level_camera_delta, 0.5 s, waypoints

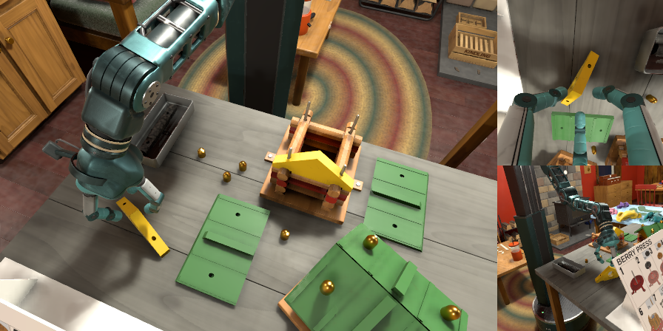R -196 495 259, 0 100 0, 71 0 70, 46, tips 0 -32 152, 27 16 152, -27 15 152. Base. Camera 590, 2 82 57, 100 -2 0

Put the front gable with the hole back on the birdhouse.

R500538500500500500501t500499500i500500500m500500500 B500500500
